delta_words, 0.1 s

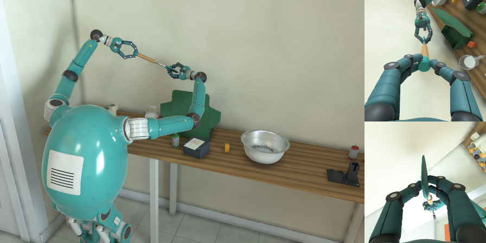R -49 612 1942, -76 0 65, -39 79 -46, 4, tips 0 -10 145, 12 10 146, -12 11 146. L -271 508 1904, 88 44 17, -40 89 -23, 16, tips 0 17 145, 12 -13 146, -12 -19 147. Base. Camera 1027, 2 45 89, 100 -3 0

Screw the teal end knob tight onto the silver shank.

R right 0 tipaway 0 close 4t500531480i500478488m500469481 L right 0 tipnear 16 ccw 8 tipright 3 open 4t500503500i500497500m500497500 B500500500
